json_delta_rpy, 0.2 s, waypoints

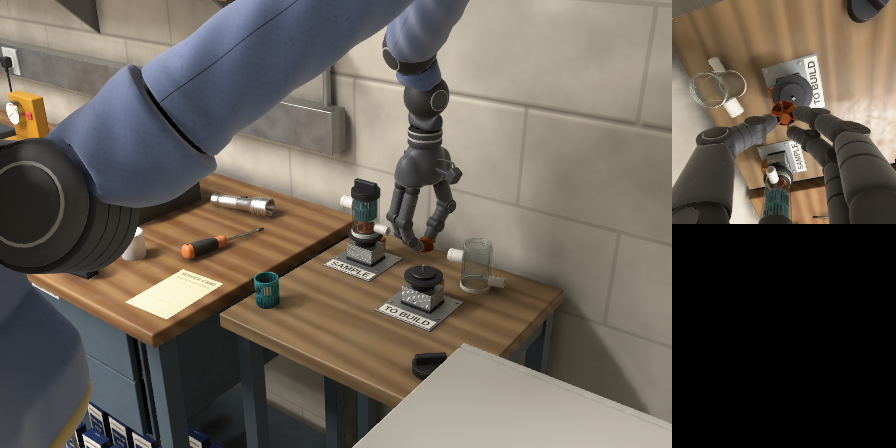R 642 -591 133, 1 0 -100, -68 73 -1, 16, tips 0 -20 176, 15 21 178, -15 15 178. Camera -562 -653 726, 89 16 -43, 17 -98 -2

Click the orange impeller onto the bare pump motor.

{"arm": {"position": {"x": -19.1, "y": -1.6, "z": -9.6}, "rotation": {"roll": 0.0, "pitch": 0.7, "yaw": -1.0}, "grip": 0.01, "thumb": {"thumb_x": 0.0, "thumb_y": 7.1, "thumb_z": -2.4}, "index": {"index_x": 0.0, "index_y": -6.9, "index_z": -2.0}, "middle": {"middle_x": 0.0, "middle_y": -5.5, "middle_z": -1.8}}}
